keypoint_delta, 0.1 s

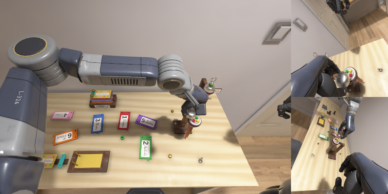R 446 363 218, 0 100 0, -91 0 42, 6, tips 18 32 106, 18 62 108, 7 43 74, -10 40 66, -21 39 60. L 169 419 286, 0 100 -1, -92 0 -39, 23, tips 15 -21 124, 14 -72 125, 7 -45 63, -11 -43 56, -22 -42 51. Base. Head 0 49. Camera 659, 0 76 65, 100 0 0

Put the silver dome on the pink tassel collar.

R500500500504500498496500502t500500500i500500500m500500500r500500500l500500500 L524504494514501509487500495t502472491i505528491m500500500r500500500l501501501 B500500500
